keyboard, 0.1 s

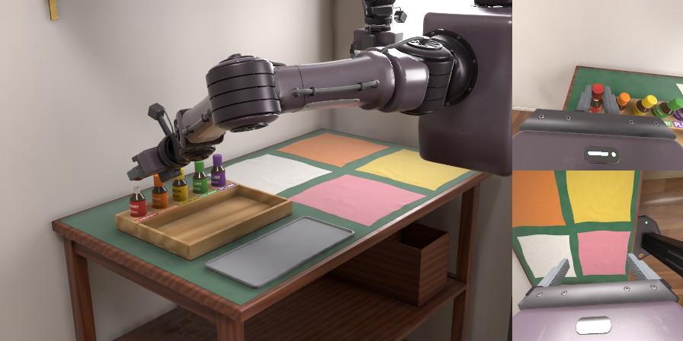R 280 336 1608, 0 100 0, 75 0 -66, 110. L -258 464 1346, -65 50 57, 66 0 75, 21. Base. Camera 598, -1 33 95, 100 3 0

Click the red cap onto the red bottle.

L> a2 f4 w1 x10
